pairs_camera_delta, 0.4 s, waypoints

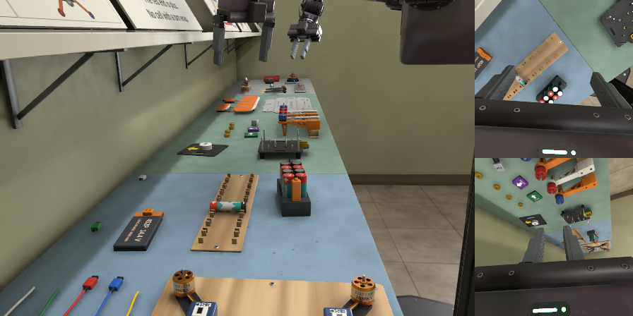R 215 -366 1452, -30 90 -30, 86 13 -49, 26. L 9 -213 863, -8 90 43, 80 -20 57, 110. Base. Camera 333, -4 -96 -29

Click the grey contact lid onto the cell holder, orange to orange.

R: position x=+0 y=+0 z=+0 | L: position x=-15 y=-14 z=+22 rotation rx=+4.0 ry=+12.3 rz=+13.0 | base forward=+0 left=+0 turn_left=+0.0
